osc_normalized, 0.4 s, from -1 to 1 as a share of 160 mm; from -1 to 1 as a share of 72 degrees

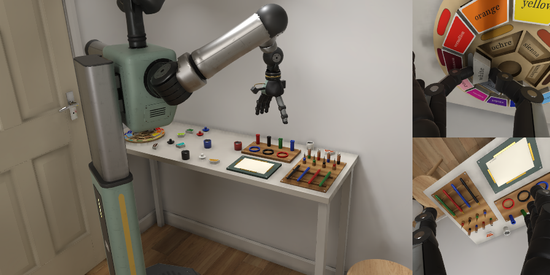R 522 -156 274, 0 0 -100, 0 100 0, 126, tips 0 -75 145, 23 74 147, 0 74 147, -23 74 147. L 272 650 34, 4 27 -96, -88 -45 -16, 19, tips 0 19 144, 23 -91 138, 0 -17 147, -23 -90 138. Base. Camera -399 -1347 797, 43 82 -38, 88 -48 -6

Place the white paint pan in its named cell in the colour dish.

[0.002, 0.000, -0.001, 0.000, 0.000, 0.000, -1.00, 0.000, 0.000, 0.000, 0.000, 0.000, 0.000, 0.000, 0.000, 0.000, 0.000, 0.000, 0.000, 0.009, 0.002, -0.013, -0.032, 0.063, 0.001, 0.94, 0.000, 0.000, 0.000, 0.000, 0.019, 0.010, 0.000, 0.015, -0.004, 0.000, 0.016, 0.011, 0.000, 0.000, 0.000]
